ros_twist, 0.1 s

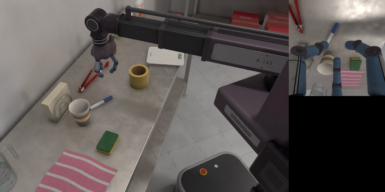R 543 506 999, 0 0 -100, -97 -23 0, 40, tips 0 -28 147, 24 14 147, -24 14 147. Camera -273 678 1693, 63 -28 -73, -41 -91 0

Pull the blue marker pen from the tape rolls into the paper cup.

twist: {linear: {x: 0.000, y: 0.000, z: -0.100}, angular: {x: 0.00, y: 0.00, z: 0.00}}
gripper: {position: 0.039}
thumb: {thumb_x: 0.000, thumb_y: 0.000, thumb_z: 0.000}
index: {index_x: 0.000, index_y: 0.000, index_z: 0.000}
middle: {middle_x: 0.000, middle_y: 0.000, middle_z: 0.000}
